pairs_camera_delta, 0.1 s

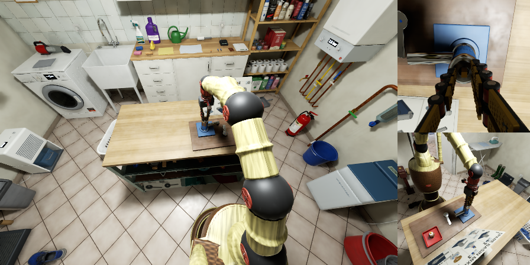R 46 -113 968, 0 57 82, -97 18 -14, 23. Camera 1737, 0 -58 -81

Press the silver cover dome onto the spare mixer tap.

position x=+1 y=+16 z=+15 rotation rx=-0.7 ry=+0.3 rz=-0.2 grip=-1
